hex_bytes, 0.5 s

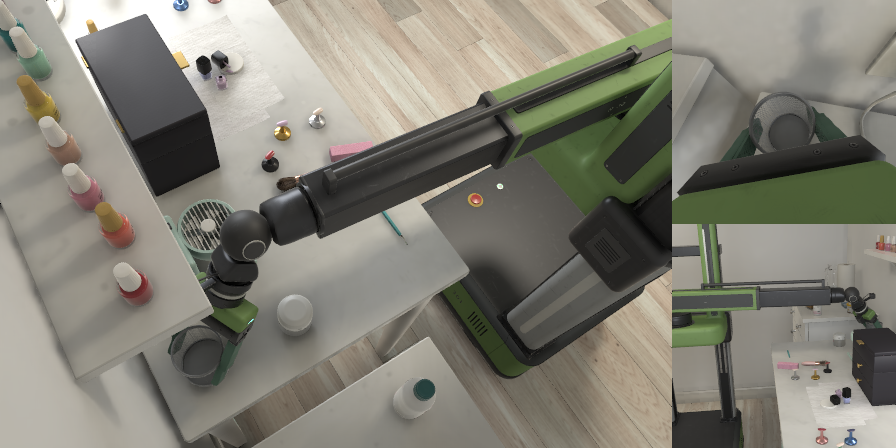R -165 935 196, -33 78 -53, -84 1 54, 77. Camera 1005, 6 90 43, 100 -7 0

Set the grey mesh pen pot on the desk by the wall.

7E2801820800800800517
